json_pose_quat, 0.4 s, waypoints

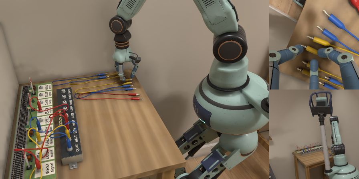R 313 -221 25, -5 0 -100, 100 -1 -5, 29, tips 0 -34 147, 14 8 146, -15 9 146. Base. Camera 557 744 612, -24 -80 -55, -96 29 0
{"arm": {"position": [0.313, -0.221, 0.025], "rotation": [0.017, -0.712, -0.702, 0.016], "gripper": 0.029, "thumb": [0.000, -0.034, 0.147], "index": [0.014, 0.008, 0.146], "middle": [-0.015, 0.009, 0.146]}, "base": [0.000, 0.000, 0.000]}

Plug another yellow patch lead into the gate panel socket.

{"arm": {"position": [0.314, -0.221, 0.012], "rotation": [0.013, -0.712, -0.702, 0.014], "gripper": 0.028, "middle": [-0.014, 0.008, 0.146]}}
